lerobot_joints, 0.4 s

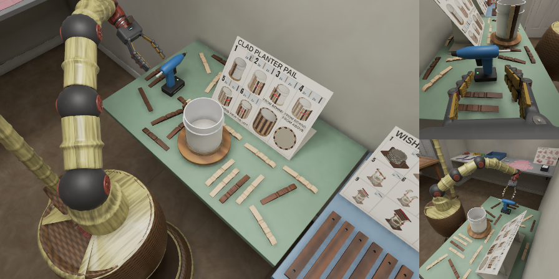R joints -49 59 1 57 -38 106 -40, 567 377 130, 5 -84 -54, -100 -7 0, 80. Torso joints 125. Base. Camera 23 -472 1001, 40 38 -83, 69 -72 0
{"j1.pos": -49.4, "j2.pos": 59.3, "j3.pos": 1.4, "j4.pos": 57.0, "j5.pos": -37.6, "j6.pos": 105.9, "j7.pos": -40.0, "grip.pos": 61, "t1.pos": 124.7, "forward.pos": 0.0, "left.pos": 0.0, "turn_left.pos": 0.0}

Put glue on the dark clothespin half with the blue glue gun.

{"j1.pos": -49.5, "j2.pos": 62.9, "j3.pos": 0.3, "j4.pos": 52.9, "j5.pos": -41.1, "j6.pos": 108.6, "j7.pos": -42.4, "grip.pos": 61, "t1.pos": 124.8, "forward.pos": 0.1, "left.pos": 0.0, "turn_left.pos": 0.0}
